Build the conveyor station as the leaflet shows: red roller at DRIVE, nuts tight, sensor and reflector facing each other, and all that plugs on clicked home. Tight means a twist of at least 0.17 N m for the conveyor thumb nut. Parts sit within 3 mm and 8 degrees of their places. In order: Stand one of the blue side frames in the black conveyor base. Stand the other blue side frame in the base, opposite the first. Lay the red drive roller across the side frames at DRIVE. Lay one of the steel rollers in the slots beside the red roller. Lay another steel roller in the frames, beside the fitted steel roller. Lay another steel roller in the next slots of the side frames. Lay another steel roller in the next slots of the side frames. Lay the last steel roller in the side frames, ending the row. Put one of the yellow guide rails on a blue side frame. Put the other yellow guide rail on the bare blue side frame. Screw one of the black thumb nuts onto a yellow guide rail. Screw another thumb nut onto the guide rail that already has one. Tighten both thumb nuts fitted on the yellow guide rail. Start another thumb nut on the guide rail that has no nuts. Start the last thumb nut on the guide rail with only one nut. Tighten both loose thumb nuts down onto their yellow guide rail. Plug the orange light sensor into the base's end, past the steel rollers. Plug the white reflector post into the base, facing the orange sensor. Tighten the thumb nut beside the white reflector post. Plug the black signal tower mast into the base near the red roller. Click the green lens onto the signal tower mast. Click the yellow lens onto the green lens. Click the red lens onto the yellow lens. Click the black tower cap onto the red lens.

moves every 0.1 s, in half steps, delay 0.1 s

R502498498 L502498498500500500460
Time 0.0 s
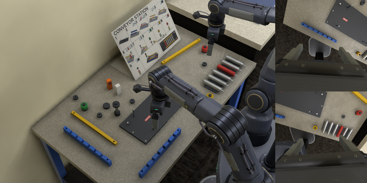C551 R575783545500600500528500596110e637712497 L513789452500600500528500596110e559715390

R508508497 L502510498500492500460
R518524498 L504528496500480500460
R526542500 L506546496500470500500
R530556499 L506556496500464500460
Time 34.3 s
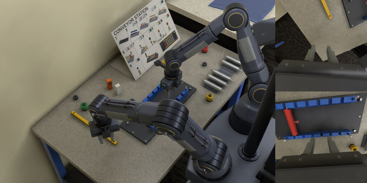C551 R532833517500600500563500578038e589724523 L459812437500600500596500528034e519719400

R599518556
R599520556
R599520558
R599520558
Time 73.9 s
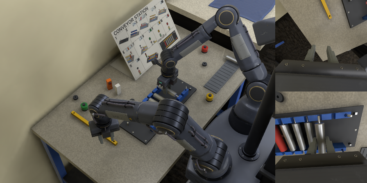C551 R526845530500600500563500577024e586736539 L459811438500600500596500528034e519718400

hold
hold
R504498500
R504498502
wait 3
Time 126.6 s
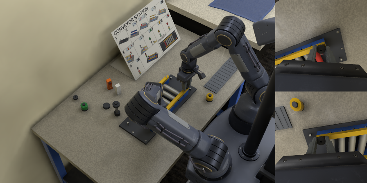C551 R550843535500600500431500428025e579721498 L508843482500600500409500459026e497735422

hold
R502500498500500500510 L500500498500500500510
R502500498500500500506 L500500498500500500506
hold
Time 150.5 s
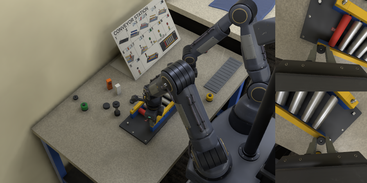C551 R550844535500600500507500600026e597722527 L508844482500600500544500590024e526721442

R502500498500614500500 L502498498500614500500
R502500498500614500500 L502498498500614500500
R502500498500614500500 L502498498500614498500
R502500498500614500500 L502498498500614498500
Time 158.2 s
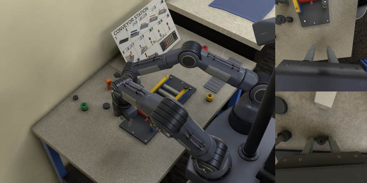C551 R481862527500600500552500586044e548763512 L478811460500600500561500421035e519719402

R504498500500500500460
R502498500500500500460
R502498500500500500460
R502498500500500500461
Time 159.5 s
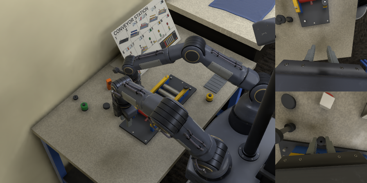C551 R483850528500600500536500593025e551757512 L478811460500600500561500421035e519719402

R538470523498416500500
R540472523500414500500
R540474523502416500500
R542474525500414500500
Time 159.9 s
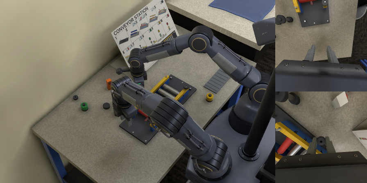C551 R491844532500600500475500597025e558749520 L478811460500600500561500421035e518719402

R544478526500414500500
R542480527500416500500
R544480524500414500500
R544480524500416500500
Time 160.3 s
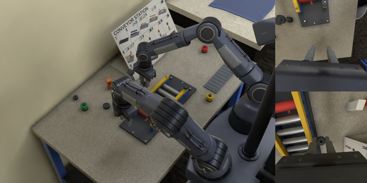C551 R499840538500600500423500563025e567744527 L478811460500600500561500421035e518719402

R544482524500418500500
R544482526500416500500
R544484526500416500500
R544486526500414500500
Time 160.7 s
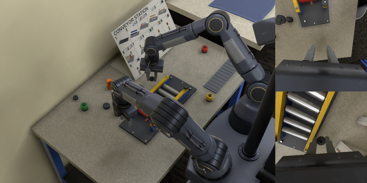C551 R508836543500600500400500507025e576740535 L478811460500600500561500421035e518719402

R544488526500414500500
R544488526500416500500
R546490526500416500500
R546494526500416500500
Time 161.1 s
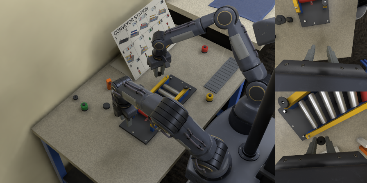C551 R517834549500600500415500448025e586739541 L478811460500600500561500421035e518719402

R544498526500416500500
R534510519500434500500
R525524512500452500500
R515520507500474500500
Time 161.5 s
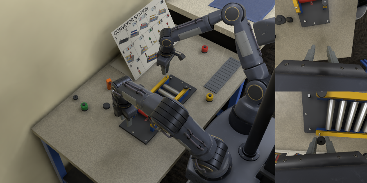C551 R525835553500600500453500412025e594739547 L478811461500600500561500421035e518719402

R506508501500490500500
hold
hold
R502510500
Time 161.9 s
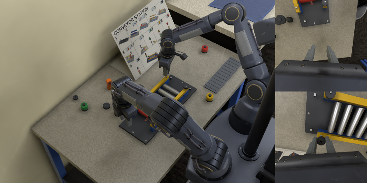C551 R526837554500600500461500408025e595740548 L478811460500600500561500421035e518719402

R502520500
R502522500
R502518500e490504499
R502516498
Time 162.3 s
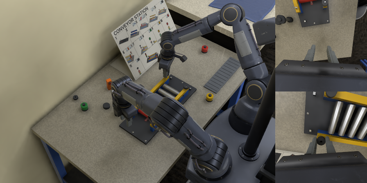C551 R526841554500600500460500408025e594742549 L478811461500600500561500421035e518719402

R502514498
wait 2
R502500500500500500510
R502500500500500500509
hold
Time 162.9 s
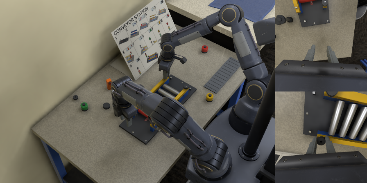C551 R526843554500600500460500408025e592742549 L478811460500600500561500421035e518719402

hold
hold
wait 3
R502494498 L502494498
R502482498e498484500 L502482498e496484500
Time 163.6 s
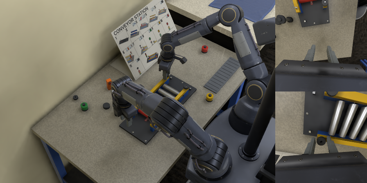C551 R527844554500600500460500408034e592742549 L478811461500600500561500421035e518719402

R502464498e498466500 L502464500e496466500
R500452500e500456500 L502452500e496456502
R502450500e500456500 L502450500e498456502
R502456500e498458502 L502456500e498458502
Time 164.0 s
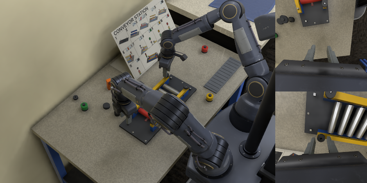C551 R526837554500600500460500408034e593736549 L478805460500600500561500421035e519713402

R502470498e496468502 L502470498e494466504
L502488498
hold
R502498500
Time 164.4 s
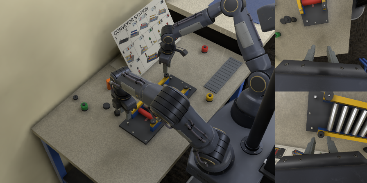C551 R526831554500600500460500408034e592729549 L478798460500600500561500421035e518706402

hold
hold
R526476498500508500500 L487506513502488500500
R554454495500516500500 L472516526506476499500
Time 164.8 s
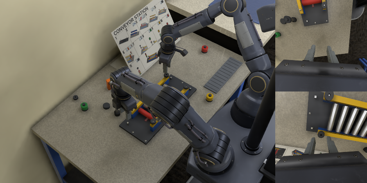C551 R527831554500600500460500408034e592730549 L478798460500600500561500421035e518706402

R574444494500524500500 L465526533508468499500
R586442493500528500500 L461534535510466499509
R588442493500530500500 L461536535510468497500
R584446493500528500500 L461536535510466497500
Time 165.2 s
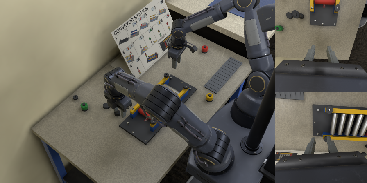C551 R540820553500600500446500416034e606719544 L471804467500600505576503435035e511709407

R568460492500524500500 L461536535510466497500
R554476493500518500500 L461536535510466497500
R530488497 L461536535510466495500
R510496499500502498500 L463536535510468495500
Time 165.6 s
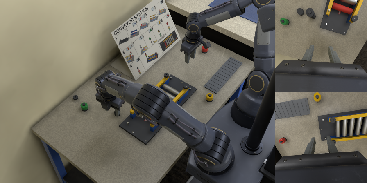C551 R555812552499600501432500426034e620710536 L462812475501599512590504456044e503716413

L461536535510468495500
L461536533510468495500
L466536531507470493500
L472536524507474493500
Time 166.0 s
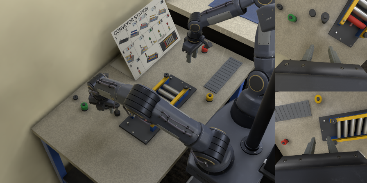C551 R556811552500600501432500427034e620710536 L454820483502598519598502479044e497723419

L483522515504484498500
hold
hold
hold
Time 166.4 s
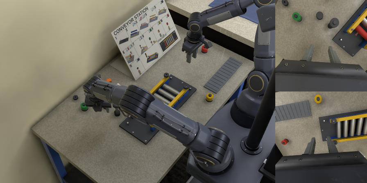C551 R556811552500600501432500427034e620710536 L449825486502598522600500492044e493727423

hold
hold
L502498498
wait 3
B504498500
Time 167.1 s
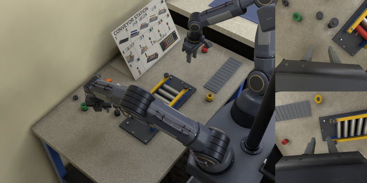C551 R556811552500600501432500427034e620710536 L449825486502598522600500491044e493727423

B514492500
B529485500
B540479500
B545476500
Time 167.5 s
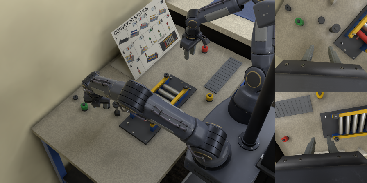C551 R553811560500600501432501427034e617710542 L446825494502598522600500491044e491728429

B545476500
B536481500
B524488500
hold
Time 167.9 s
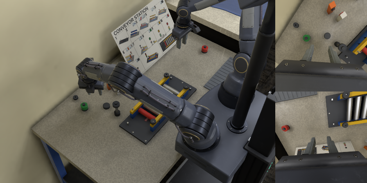C551 R545812579500600500432500427034e610710561 L439825513502598522600500491044e483727447

L501498492502500500500
hold
hold
hold
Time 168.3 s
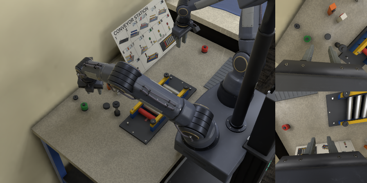C551 R545811579500600501432500427034e609710563 L438825513502597523600500491044e482727449

hold
hold
L485506509502488502500
L468518521504474504500
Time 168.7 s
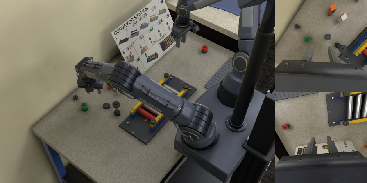C551 R545811579500600501432500427034e609710563 L438825514501597522600500492044e482727450

L458528530504468506500
L456532530506464505500
L454534530506464505500
L454536528508464505500
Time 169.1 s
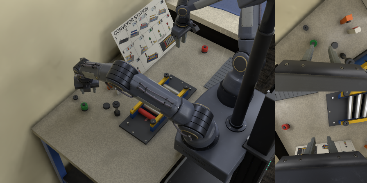C551 R545811579500600501432500427034e609710563 L429831520493596525599503516044e479732456

L454536530508464505500
L456536528508464505500
L458532528510466505500
L458532528512468505500
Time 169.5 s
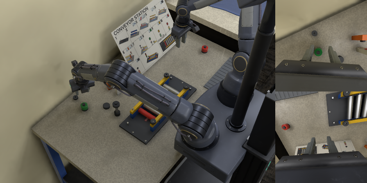C551 R545811579500600501432500427034e609710563 L419839526483595528591504541044e477740463

L456532528512466505500
L458534526512466505500
L464534525512470503500
L470534521510474503500
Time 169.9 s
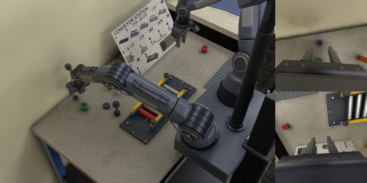C551 R545811579500600501432500427034e609710563 L410847532473591531578502562044e476749470

L483520511506484501500
hold
hold
hold
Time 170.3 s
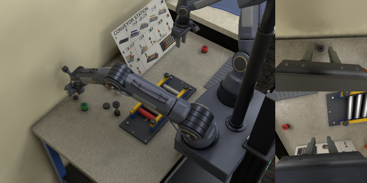C551 R545811579500600501432500427034e609710563 L407851534470590531572500570044e475755474

L500526498
L500550498
L500554498
L500532500
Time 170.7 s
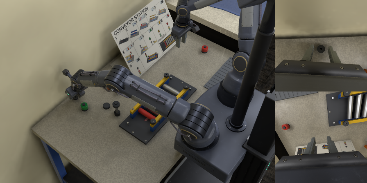C551 R545811579500600501432500427034e609710563 L406858534470590531572500570044e474759475

L502514498
hold
hold
L500498498500500500460
L502498500500500500460
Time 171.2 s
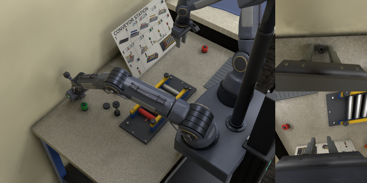C551 R545811579500600501432500427034e609710563 L406861534470590531572500569044e473762475

L502498500500500500460
hold
L502498498500500500463
hold
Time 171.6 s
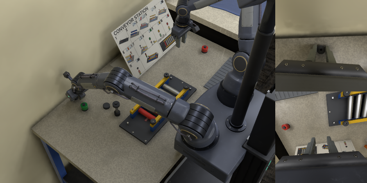C551 R545811579500600501432500427034e609710563 L406861534470590531572500569025e473762475

hold
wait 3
L502458498
L502418498
L500390500
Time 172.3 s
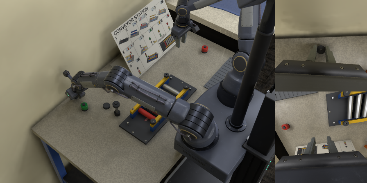C551 R545811579500600501432500427034e609710563 L406855534470590531572500570024e474760475

L502386500
L502384500
L504386500500502500500
L512394495500512500500
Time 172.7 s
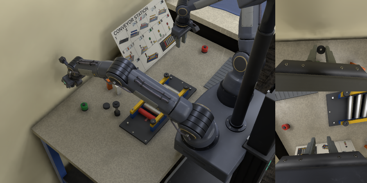C551 R545811579500600501432500427034e609710563 L406832534470590531572500569024e478745472

L523406490500522500500
L548438480500532500500
L570470474500538500500
L580500469500538500500
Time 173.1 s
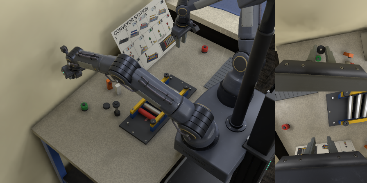C551 R545811579500600500432500427034e609710563 L413816532475590536583501555024e482733464

L584516467500538498500
L585524465500540498500
L585524465500540500500
L585524465500540500500
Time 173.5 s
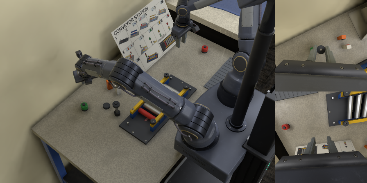C551 R545811579500600500432500427034e609710563 L431819525487590541596501530024e483726452

L584522467500538498500
L582522467500538498500
L585524465500540500500
L585524463500540500500
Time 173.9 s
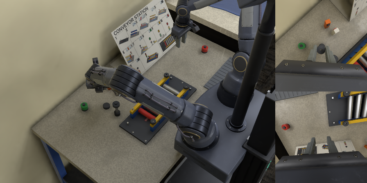C551 R545811579500600500432500427034e609710563 L448824518499590543600501501024e484724442

L583524463500538500500
L583524465500538498500
L583522465500538498500
L583524463500540500500
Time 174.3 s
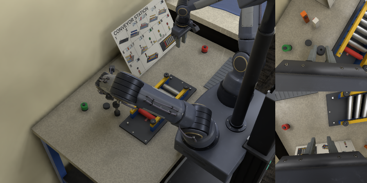C551 R545811579500600501432500427034e609710563 L466830510511590542596500473024e484723434

L581524463500540500500
L572524468498534500500
L558524475498526500500
L535516485500516500500
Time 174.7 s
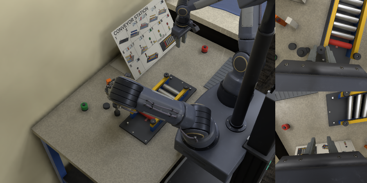C551 R545811579500600501432500427034e609710563 L482835503521590537586501449024e484724430

hold
hold
hold
L502510500
L502520502
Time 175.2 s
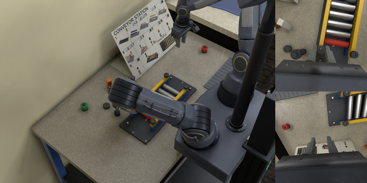C551 R545811579500600501432500427034e609710563 L484836502523590536584501445024e483725430

L502522502
L500516500
L500516498
L500514498
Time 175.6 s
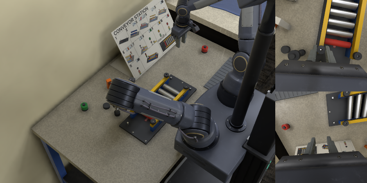C551 R545811579500600501432500427034e609710563 L484841503523590536584501445024e481728431

L502508498
hold
hold
L502502498500500500510
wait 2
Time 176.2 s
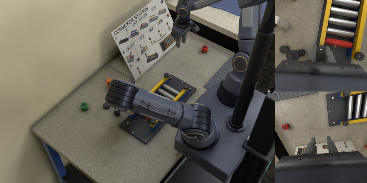C551 R545811579500600501432500427034e609710563 L484842503523590537584501445024e480729432

hold
hold
L502498500
hold
hold
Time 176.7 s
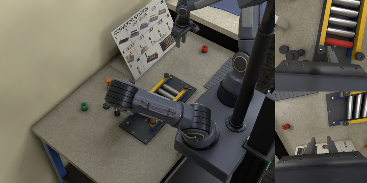C551 R545811579500600501432500427034e609710563 L484843502523590536584500445034e480729432

R491510483500490500500 L502464500500498500500
R477522464500480500500 L502436500498494498500
R466538449500472500500 L500446498489468489500
R461550443500468500503 L502480498480442480500
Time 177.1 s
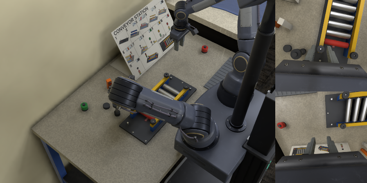C551 R541814574500600501439501421034e606711564 L484835503523590536586499449034e483725430

R457558439500464500500 L500496498476428476500
R459558439500464502500 L500496498476426476500
R461554441500466502500 L500496498478428478500
R465550445500468500503 L502496498478428480500
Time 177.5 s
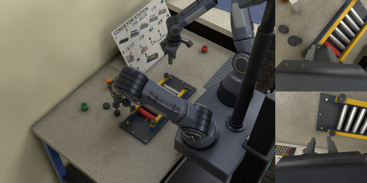C551 R532827562500600501461501408037e594717569 L484833502521592532598478499034e488719436

R470544456500474500500 L502496498478428482500
R479536470500482502500 L502496498481430484500
R491520485498490502500 L502496498481432484500
L502496498481430484500
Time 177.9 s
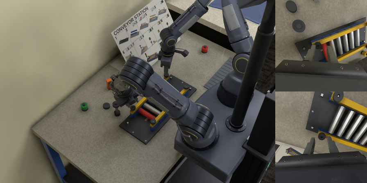C551 R526836554500600501477501403037e582723570 L484833502518594528581470551034e493715442

R502500500500500500500 L500496498481430484500
L502496498483430485500
L502498498481426486500
L502498498481424488500
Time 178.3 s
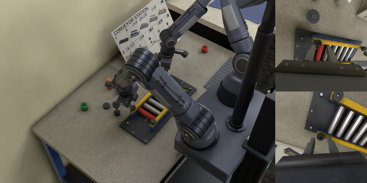C551 R526836554500600500478500403037e581723570 L484832502515596524540472587034e498712449

L500500500483424487500
L502500500485424487500
L502502500483420489500
L502502500483418489500
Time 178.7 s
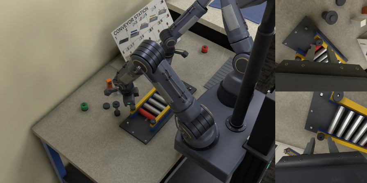C551 R526836554500600500478500403037e581723570 L484833502513597519484483597034e503710456

L502502500483416491500
L502502498485416491500
L502502498485416493500
L502502500485416493500
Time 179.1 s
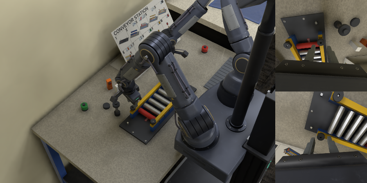C551 R526836554500600500478500403037e581723570 L484833502509599514430496571034e509709465

L502502500488418495500
L502502500488418495500
L502502498490418497500
L500500500490418499500
